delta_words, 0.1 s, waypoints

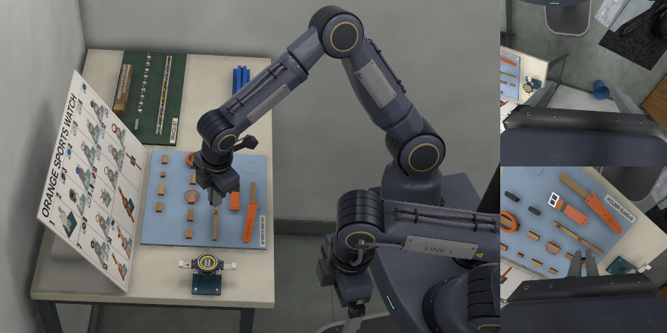R -2 1296 1034, 0 100 0, 62 0 -78, 8. L 211 1063 641, 0 100 0, 25 0 -97, 110. Base. Camera 1384, 5 75 66, 100 -6 0

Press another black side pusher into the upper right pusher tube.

R left 10 up 10 near 40 ccw 34 close 3 L right 0 tipaway 0 B500500500
